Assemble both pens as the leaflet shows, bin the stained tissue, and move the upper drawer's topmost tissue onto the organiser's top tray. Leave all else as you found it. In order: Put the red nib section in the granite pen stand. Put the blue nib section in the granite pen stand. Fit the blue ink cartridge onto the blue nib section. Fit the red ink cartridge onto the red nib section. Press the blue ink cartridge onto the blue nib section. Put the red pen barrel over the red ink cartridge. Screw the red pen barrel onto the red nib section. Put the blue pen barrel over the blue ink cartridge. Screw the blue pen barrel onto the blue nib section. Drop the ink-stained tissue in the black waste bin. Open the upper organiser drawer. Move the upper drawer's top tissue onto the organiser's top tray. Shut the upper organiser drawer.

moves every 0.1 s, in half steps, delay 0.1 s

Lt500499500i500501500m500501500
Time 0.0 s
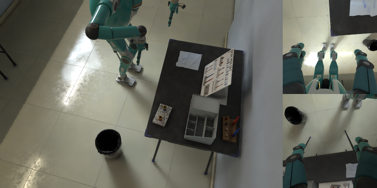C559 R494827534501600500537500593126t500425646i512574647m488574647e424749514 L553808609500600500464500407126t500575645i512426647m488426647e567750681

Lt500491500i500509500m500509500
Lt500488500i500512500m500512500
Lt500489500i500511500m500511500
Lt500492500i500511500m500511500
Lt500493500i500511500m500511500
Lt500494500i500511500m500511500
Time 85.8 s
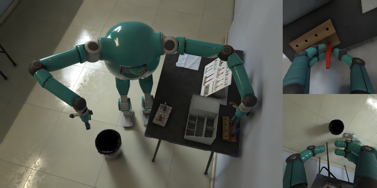C559 R412832407500600500479500598021t500480629i512519630m488518630e355752450 L642843415500600500565500576020t500519646i512482646m488482647e616765482

hold
hold
Lt500496500i500503500m500505500
Lt500495500i500504500
Lt500495500i500504500m500506500
Lt500495500i500504500m500506500
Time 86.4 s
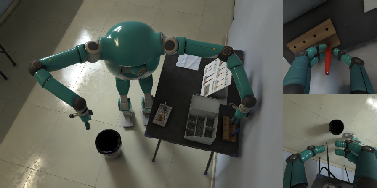C559 R412832407500600500479500598021t500480629i512519630m488518630e355752450 L641844415500600500565500576015t500516646i512484646m488485647e616766482

Lt500495500i500504500m500506500
Lt500499500i500504501m500501500
Li500504500
Lt500501499i500505500
Li500506500m500501499
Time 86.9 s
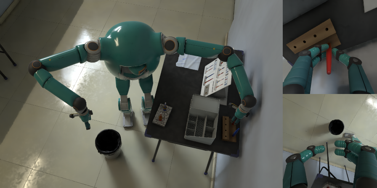C559 R412832407500600500479500598021t500480629i512519630m488518630e355752450 L641844415500600500565500576008t500513646i512490647m488488648e616766482

Lt500499500i500503500m500502499
Lt500494499i500501499m500504499
Lt500492497i500502498m500506498
hold
Lt500495498
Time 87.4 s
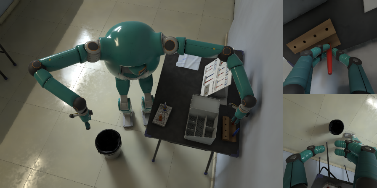C559 R412832407500600500479500598021t500480629i512519630m488518630e355752450 L641844415500600500565500576005t500512646i512492647m488489647e616766482

Li500503499
hold
hold
L500484500
L500466500
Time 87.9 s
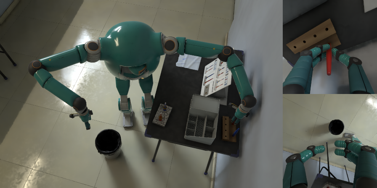C559 R412832407500600500479500598021t500480629i512519630m488518630e355752450 L641844415500600500565500576005t500512645i512492647m488489647e616766482

L500460500
L500466500
L500480500
L500492500
hold
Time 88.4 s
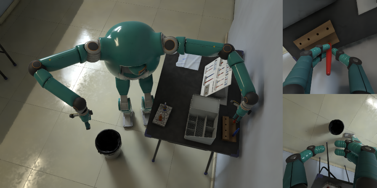C559 R412832407500600500479500598021t500480629i512519630m488518630e355752450 L641836415500600500565500576005t500512645i512492647m488489647e616762483

hold
L493474501500506500500
L480446501500512500500
L457430504500520500500
L434430505500524500500
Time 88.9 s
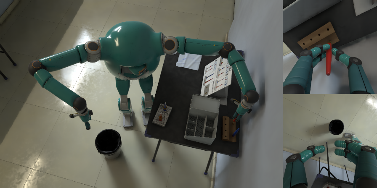C559 R412832407500600500479500598021t500480629i512519630m488518630e355752450 L639830415500600500568500573005t500512645i512492647m488489647e616760485

L417438506500524500500
L407450506501524502500t500494498i500504498m500506498
L403460507501524502500t500493498m500507498
L399468505501524502500
L398474508501524502500
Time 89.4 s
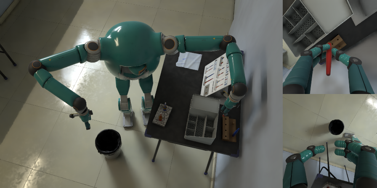C559 R412832407500600500479500598021t500480629i512519630m488518630e355752450 L617815416500600499583500556004t500512646i512493646m488489647e616753491

L395476508501526502500
L394482506500526500500
L396486505500524500500e494500474
Re503492500 L394488506501524502500t500495498i500503499
L393490508501524502500
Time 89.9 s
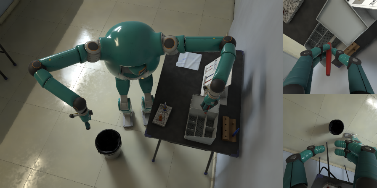C559 R412832407500600500479500598021t500480629i512519630m488518630e355752450 L588809418501600499594499535004t500512646i512493646m488489647e615752487

L395494508501524502500i500502499m500506498
L395496508501526502500
L394500506500526500500
L394504506500524500500
L394506506501524502500e461514424
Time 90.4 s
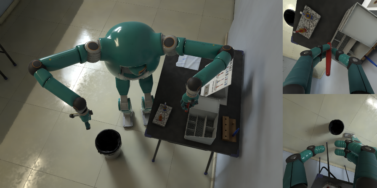C559 R412832407500600500479500598021t500480629i512519630m488518630e355751450 L556808419501600500600499509005t500512646i512492646m488489648e609758467

L394510506501524502500e455514423
L397520507498522501500e449518425
L403528507500518500500
L427530505501510502500
L451534504
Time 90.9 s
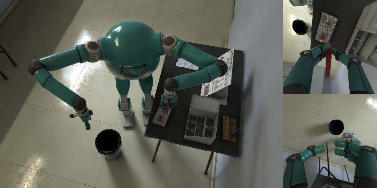C559 R412832407500600500479500598021t500480629i512519630m488518630e355751450 L531812421501600500600499491005t500512646i512492646m488489648e598762450

L477524503
hold
hold
hold
L501504502496500501500
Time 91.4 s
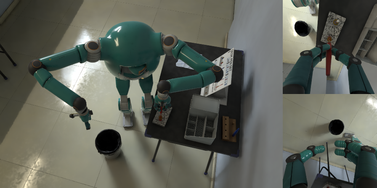C559 R412832407500600500479500598021t500480629i512519630m488518630e355751450 L524817421500600500599500489005t500512646i512492646m488489648e594765446

L501510502494500502500
L503520500
L503530500498500501500
L500534500
L500530500
